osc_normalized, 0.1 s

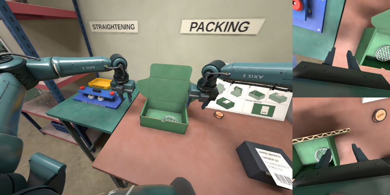R 563 -103 119, 19 1 -98, 7 -100 0, 66. L 492 262 126, 10 1 -100, 7 -100 0, 36. Base. Camera 113 26 454, 77 24 -59, 30 -95 0

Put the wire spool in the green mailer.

[0.073, -0.147, -0.002, -0.001, -0.021, 0.001, -0.19, 0.000, 0.000, 0.000, 0.000, 0.000, 0.000, 0.34, 0.000, 0.000, 0.000]
